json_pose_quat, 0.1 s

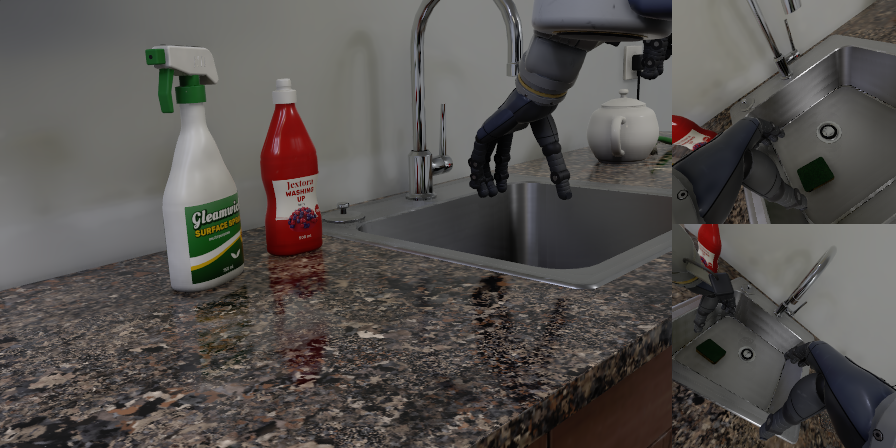R 524 -303 1118, 0 0 -100, 100 0 0, 96, tips 15 -12 123, 21 106 124, 4 106 125, -13 107 122, -28 104 102. L 645 -112 983, -8 -17 -98, -99 14 6, 92, tips 15 6 124, 21 -100 126, 4 -101 125, -12 -101 121, -27 -99 105. Camera 139 676 1160, 73 -65 -23, -68 -74 -6
{"right": {"position": [0.524, -0.303, 1.118], "rotation": [0.001, -0.707, -0.708, 0.001], "gripper": 0.096, "thumb": [0.015, -0.012, 0.123], "index": [0.021, 0.106, 0.124], "middle": [0.004, 0.106, 0.125], "ring": [-0.013, 0.107, 0.122], "little": [-0.028, 0.104, 0.102]}, "left": {"position": [0.645, -0.112, 0.983], "rotation": [0.085, 0.657, -0.749, 0.037], "gripper": 0.092, "thumb": [0.015, 0.006, 0.124], "index": [0.021, -0.100, 0.126], "middle": [0.004, -0.101, 0.125], "ring": [-0.012, -0.101, 0.121], "little": [-0.027, -0.099, 0.105]}}

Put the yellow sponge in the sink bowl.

{"right": {"rotation": [0.000, -0.707, -0.708, 0.001]}, "left": {"position": [0.642, -0.109, 1.010], "rotation": [0.086, 0.656, -0.749, 0.035], "index": [0.021, -0.100, 0.125], "little": [-0.028, -0.101, 0.105]}}
